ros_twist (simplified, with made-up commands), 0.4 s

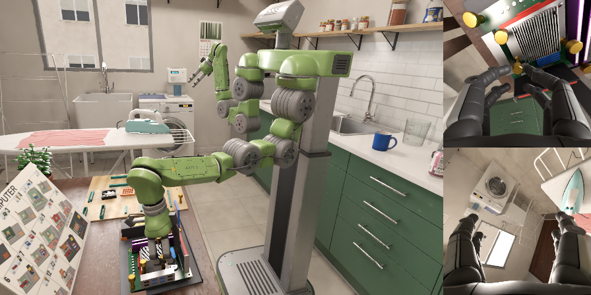R 222 -631 1231, 24 -75 -62, 74 56 -39, 126, tips 18 -74 147, 18 74 147, -18 74 147, -18 -74 147. L 529 379 841, -19 5 -98, -37 -93 2, 22, tips 19 19 146, 18 -19 146, -18 -19 146, -18 19 147. Base. Camera 583 984 1381, -29 -90 -34, -96 29 4

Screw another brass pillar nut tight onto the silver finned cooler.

right_twist: {linear: {x: 0.000, y: 0.000, z: 0.000}, angular: {x: 0.00, y: 0.00, z: 0.00}}
right_gripper: {position: 0.126}
right_thumb: {thumb_x: 0.000, thumb_y: 0.000, thumb_z: 0.000}
right_index: {index_x: 0.000, index_y: 0.000, index_z: 0.000}
right_middle: {middle_x: 0.000, middle_y: 0.000, middle_z: 0.000}
right_ring: {ring_x: 0.000, ring_y: 0.000, ring_z: 0.000}
left_twist: {linear: {x: -0.002, y: 0.001, z: 0.002}, angular: {x: 0.00, y: 0.00, z: -0.02}}
left_gripper: {position: 0.015}
left_thumb: {thumb_x: 0.000, thumb_y: -0.010, thumb_z: 0.000}
left_index: {index_x: 0.000, index_y: 0.011, index_z: -0.001}
left_middle: {middle_x: 0.000, middle_y: 0.010, middle_z: 0.000}
left_ring: {ring_x: 0.000, ring_y: -0.011, ring_z: 0.000}
cmd_vel: {linear: {x: 0.000, y: 0.000}, angular: {z: 0.000}}
